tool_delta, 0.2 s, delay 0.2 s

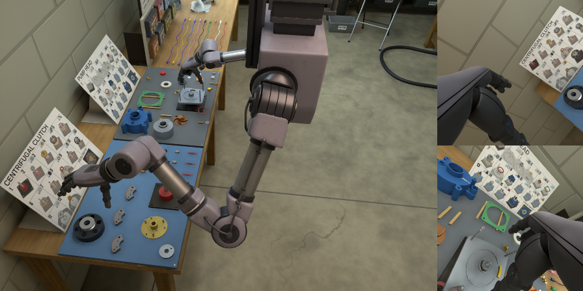R -143 1066 1552, 1 100 10, -95 -2 30, 71, tips 15 -12 123, 26 104 125, 5 43 74, -11 40 66, -27 38 59. L -362 825 637, -29 94 -17, 91 21 -36, 96, tips 15 12 123, 26 -105 124, 5 -106 125, -16 -106 122, -40 -102 103. Base. Camera 1213, 0 70 71, 100 0 0

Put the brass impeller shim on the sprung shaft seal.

R453514506502504518478t500516500i499486500m500501499r500500500l500500500
